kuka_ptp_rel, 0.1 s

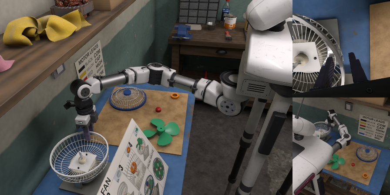R joints 16 92 -80 78 95 -96 -131, 783 258 150, -3 11 -99, 24 -97 -11, 30. Torso joints 657. Base. Camera 284 803 850, 31 -74 -59, -93 -36 -3

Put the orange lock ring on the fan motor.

PTP_REL {A1 -0.09, A2 1.48, A3 0.03, A4 -0.41, A5 1.38, A6 -0.34, A7 -0.03}
SET_torso({t1 -0.9})
